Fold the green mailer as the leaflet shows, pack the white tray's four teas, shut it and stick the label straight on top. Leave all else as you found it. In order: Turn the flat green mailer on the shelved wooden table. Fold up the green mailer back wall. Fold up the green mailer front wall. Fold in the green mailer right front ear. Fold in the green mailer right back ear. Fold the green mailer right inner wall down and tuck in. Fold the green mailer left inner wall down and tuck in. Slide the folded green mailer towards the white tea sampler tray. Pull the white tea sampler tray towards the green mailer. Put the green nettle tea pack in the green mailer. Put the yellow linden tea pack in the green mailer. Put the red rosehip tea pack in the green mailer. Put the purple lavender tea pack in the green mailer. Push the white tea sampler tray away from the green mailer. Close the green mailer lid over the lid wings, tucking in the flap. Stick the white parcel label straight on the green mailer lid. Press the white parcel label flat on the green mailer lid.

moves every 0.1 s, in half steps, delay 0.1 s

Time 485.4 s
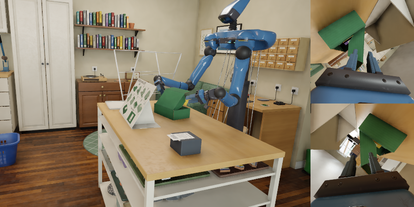C513 R517588716512533406559573534040e586582793 L561588651418533547446427458030e655591685

hold
hold
R499500498 L500500500
L500500500
hold
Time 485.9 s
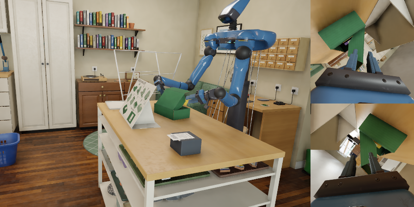C513 R517588716512533406559573534040e585582792 L561588650418533547446427458030e655591685

hold
L500500500500500500510
hold
hold
hold
R501500489505498496500 L492498507503502495500
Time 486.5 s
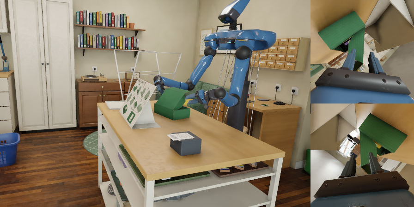C513 R517588716512533406559573534040e585582792 L561588650418533547446427458040e655591685

R502500470515492489500 L473498520505504484500
R509502457515492489500 L463504529504506482500
R517508456508496493500 L465510535503504489500
R525512460 L473512539
R526508464 L477508539
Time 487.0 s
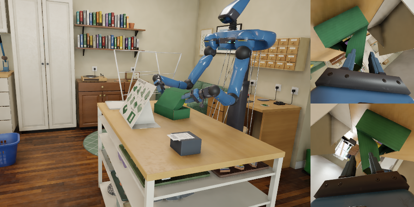C513 R519589708519540410562566542040e582579788 L554589656424540551438434458040e650590683

R518504473 L482504529
R510502486
hold
hold
hold
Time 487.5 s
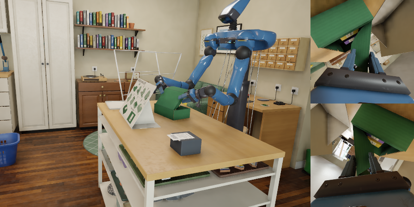C513 R523591702519540410562566543040e584580786 L550591662424540551438434458040e650590686

hold
L501498502
R501498502 L501498502
L501498502
R503498501
R502498499
hold
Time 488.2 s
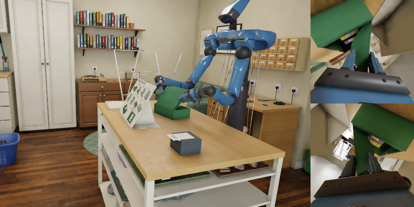C513 R523590702519540410562566542040e584580786 L550590662424540551438434458040e650590686

R500498500500500500467 L500498500500500500467
R497496499 L497496499
R496496495 L497496497
R496496495 L496496495
R496494495 L496494495
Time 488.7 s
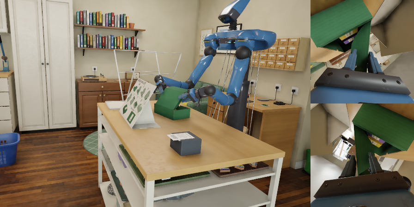C513 R522590702519540410562566543030e583580785 L550590662424540551438434458021e649590685

hold
L500500500500498500497
R503504501500500500497
hold
L499500498502498499508
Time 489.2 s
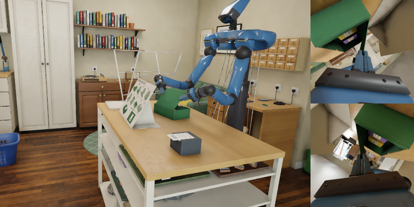C513 R522588701519540410561567542005e583579785 L550589661423540550438434458004e649590685

R502504499501502496508
R502504499501502496500
hold
hold
hold
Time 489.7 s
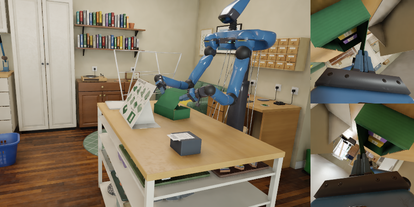C513 R522588701519540410561567542005e583579785 L549589661423539550438434458005e649590685

R501504502501500497500
L498500501
hold
hold
L497502499499500498490
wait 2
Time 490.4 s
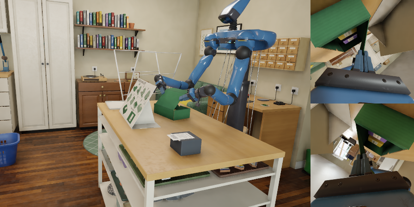C513 R522588701519540410561567542005e583579785 L549589661424540551438434458005e649590685

L500500500502498499500
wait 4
R500500500500500500500
hold
hold
hold
R500500500500500500510
R500500500500500500509
hold
hold
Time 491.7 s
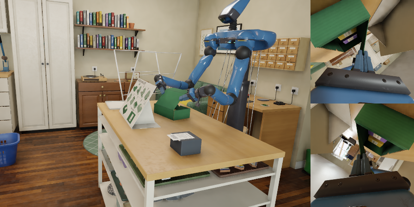C513 R522588701519540410561567543005e583579785 L549589661423540551438433458004e649590685

hold
hold
R499494511499500498500
R494480540
R489460554504494501500
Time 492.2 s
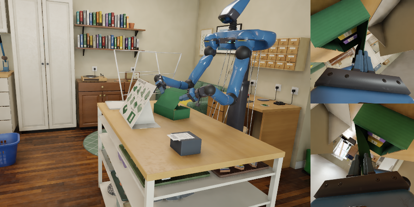C513 R522588703519540410561566543014e583579786 L549589661423540550438434458004e649590685

R487440538513482506500
R496432508516478511500
R524446477515482514500 L500502500
R551464456512492511500
R563480447508500510500
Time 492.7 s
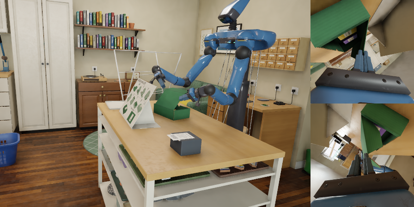C513 R523573706527551419549566557014e577574782 L549589661423540550438434458004e649590685

R567490448505504509500 L500502500
R569494447504508505500
R569494447502508506500
R571494447503506508500
R570494445503506508500
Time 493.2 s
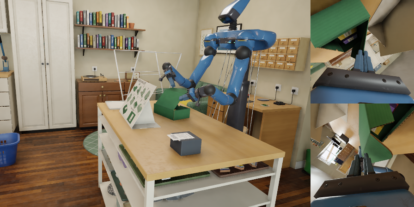C513 R543570692518557420547567558014e589580776 L549589661423540550438433458004e649590685

R568496445503506508500
R559502457502508506500
R541520478503508501500
R523534492502508499500
R511534501501514497500
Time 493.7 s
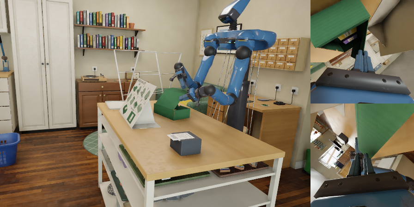C513 R558572681510560420548567556014e598583774 L549589661423540550438433458004e649590685

R506528504501518497500
R503528503501518497500
R499530498503520495500
R496530495503520495500
R492528494503520495500
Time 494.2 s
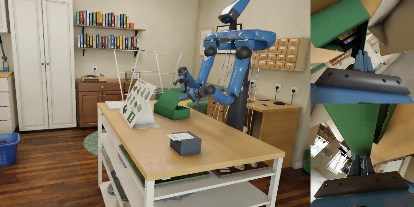C513 R559580682499561420558565549014e605587778 L549589661423540550438433459004e649590685

R489528493503522495500
R487528492503522497500
R485528488501514497500
R486524490
R491516492
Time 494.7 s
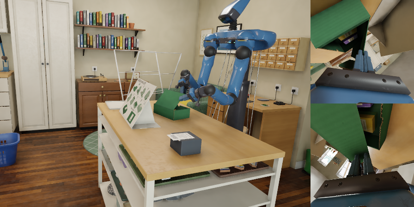C513 R556587679486561422568563537014e608588780 L549589661423541549438433459004e649590685

hold
hold
R499510498
R500512500 L502500499504500501500
R505520503 L505504503500500506500
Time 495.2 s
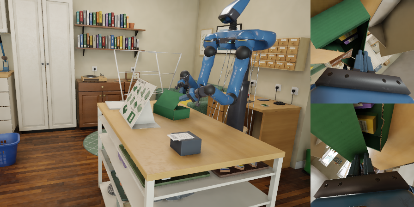C513 R555587679486561422568563537014e608588780 L549589661423541549438433459004e649590685

R508526504 L509508503496500512500
R508528504 L510508505496500514500
R508528504 L510508505496500514500
R508530504 L510510505496502514500
R506530504 L510510505496502512500
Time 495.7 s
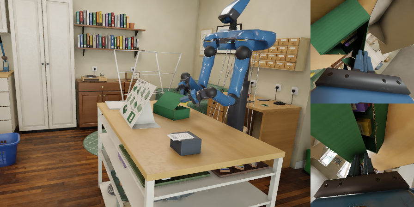C513 R557592681486561422568563537014e611590783 L551592662418535545448422465004e655592690

R505530503 L508510506496502512500
R503526501 L508508506497502511500
R502516499
hold
hold
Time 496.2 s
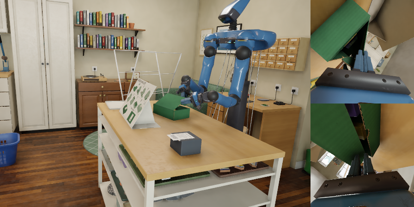C513 R559597681486562422568563538014e613591785 L552594663415530543455416471004e658593693

R500510500 L505504503499502504500
R501516502 L506510504497502509500
R501518502 L508512506496502512500
R500516500 L508512506496502512500
R499516498 L506512504495502510500
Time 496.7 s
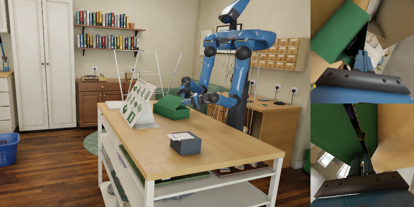C513 R559600682487562423568562538014e614591786 L553596664413526542461412475004e660593695

R499514498 L506512504494502508500
L506508504497502505500
R497502499
hold
hold
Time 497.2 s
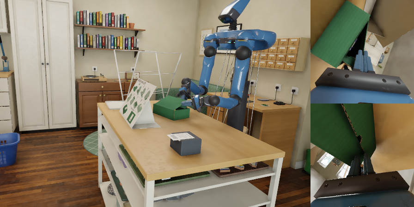C513 R560603682487562423569562538014e615591787 L554598664411522541467408479004e662594697

R497502499 L503504503501502502500
R497504499 L503508503497502505500
R497504499 L504508505497502505500
R500500500 L506508504497504505500
R511492509 L503506503499504503500
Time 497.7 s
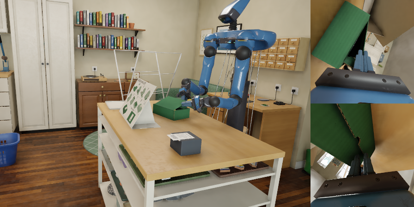C513 R560604682487562423569562538014e615591787 L554599665411520540471406481004e662594698

R522480520500502500500 L503506503
R511464528503508495500
R494454534508514487500
R471442533513522481500
R453440529515526476500
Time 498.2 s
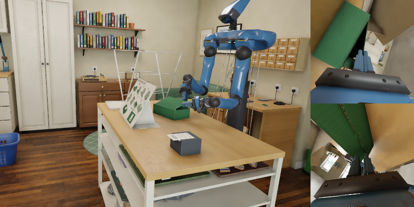C513 R560594690484568428578553533014e614591787 L555599665411519541472406482004e663594698

R442456509516526473500
R437478487515526476500
R437498470514524478500
R446512465513522481500
R469522477509514489500
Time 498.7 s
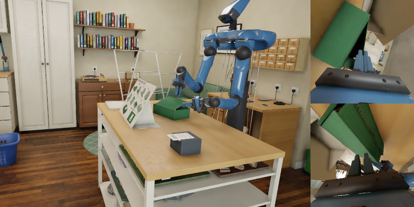C513 R544589687485580442593530519014e599583772 L555599665411519541472406482004e663594698

R491526492
R501518502500502500500
hold
hold
L500502500
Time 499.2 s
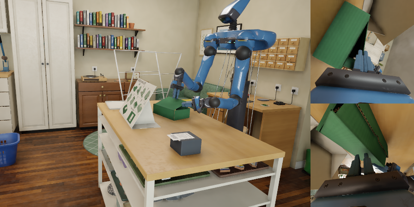C513 R543593686485581444594529516014e599582771 L555599665411519541472406483004e663594698

L500502500501500497512
hold
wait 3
R500500500
L502496499
L521492495501498502500
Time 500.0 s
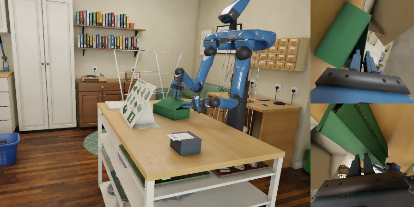C513 R543593686485581444594529516014e599582771 L555600665411520541471406482016e663594698

L542488488503494501500
L554486484503494501500
L553484482503494501500
L554474478504496499500
R500502500 L553464476504498494500
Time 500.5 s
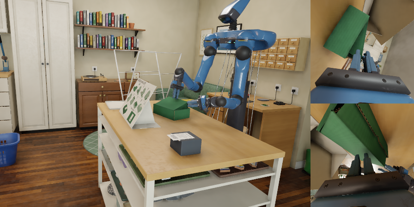C513 R543593686485581444594529516014e599582771 L567596661409519537472406479016e668594703

R503512503 L533462478508500491500
R506524506 L512468485509500489500
R509530508 L502470487509500489500
R507528508 L501472489509500489500
R506528506 L501470489509500489500
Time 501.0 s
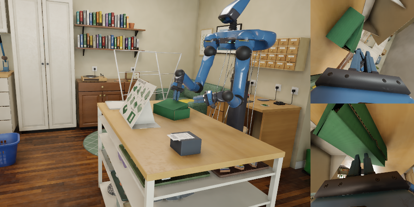C513 R544598687485581444594529516014e602585774 L573587656411524538464411472016e666594699

R506528504 L503470489509500489500
R505524503 L504470488509500489500
R503516501 L503472491509500489500
R500484500 L502482493
R500454500
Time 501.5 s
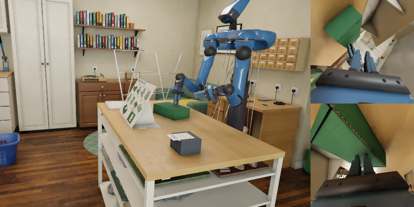C513 R545604688485581444594528517014e603586776 L574579653414530540455418465016e662593693

R500438500
R500442500
R500464500
hold
hold
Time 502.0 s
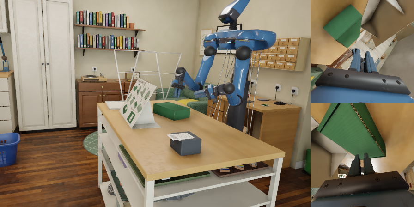C513 R545591688485581444594529517014e600583773 L574579653414530540455418465016e662593693

hold
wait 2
B500502500
B499505500
B499508499
B499512499
